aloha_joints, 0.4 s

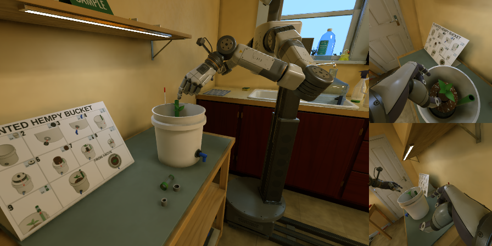R joints 46 45 -69 125 38 -24 85, 426 52 342, -18 87 -46, 94 30 18, 55, tips 15 -1 125, 15 94 125, 6 44 74, -10 40 66, -21 39 59. L joints -12 59 25 117 45 -76 78, 492 490 320, 38 -34 -86, -55 -83 9, 46, tips 15 -5 125, 15 -88 125, 7 -44 74, -10 -40 66, -21 -39 59. Torso joints 865. Base. Camera 419 1206 456, 11 -93 -34, -99 -11 1
[-0.203, 1.023, 0.437, 2.040, 0.778, -1.322, 1.358, 0.48, 0.015, -0.005, 0.125, 0.015, -0.088, 0.125, 0.007, -0.044, 0.074, -0.010, -0.040, 0.066, -0.021, -0.039, 0.059, 0.797, 0.786, -1.202, 2.189, 0.663, -0.411, 1.482, 0.57, 0.015, -0.001, 0.125, 0.015, 0.094, 0.125, 0.006, 0.044, 0.074, -0.010, 0.040, 0.066, -0.021, 0.039, 0.059, 0.865, 0.000, 0.000, 0.000]

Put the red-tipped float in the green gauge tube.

[-0.174, 1.017, 0.397, 2.052, 0.777, -1.303, 1.368, 0.30, 0.014, -0.016, 0.125, 0.015, -0.075, 0.125, 0.007, -0.044, 0.073, -0.010, -0.040, 0.065, -0.021, -0.039, 0.059, 0.797, 0.786, -1.203, 2.188, 0.664, -0.410, 1.482, 0.57, 0.015, -0.001, 0.125, 0.015, 0.093, 0.125, 0.006, 0.044, 0.074, -0.010, 0.040, 0.066, -0.021, 0.039, 0.059, 0.865, 0.000, 0.000, 0.000]
